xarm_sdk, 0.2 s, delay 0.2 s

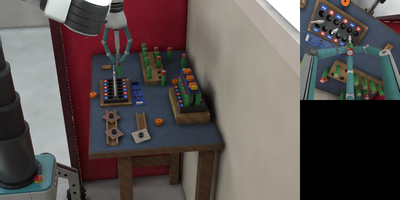R 453 28 106, 1 1 -100, 2 100 1, 14, tips 0 -13 199, 11 7 199, -11 7 199. Camera 410 -1320 804, 10 83 -55, 99 -12 -1
arm.set_servo_cartesian([453.0, 27.8, 105.7, 179.5, 0.4, 178.9])
arm.set_gripper_position(66)
arm.move_thumb(0.0, -13.1, 198.8)
arm.move_index(11.4, 6.9, 199.4)
arm.move_middle(-11.3, 6.9, 199.3)

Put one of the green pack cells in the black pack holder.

arm.set_servo_cartesian([452.1, 28.2, 96.9, 179.9, 0.0, 179.0])
arm.set_gripper_position(2)
arm.move_thumb(0.0, -5.4, 196.2)
arm.move_index(1.5, 0.9, 195.5)
arm.move_middle(-1.4, 0.9, 195.4)
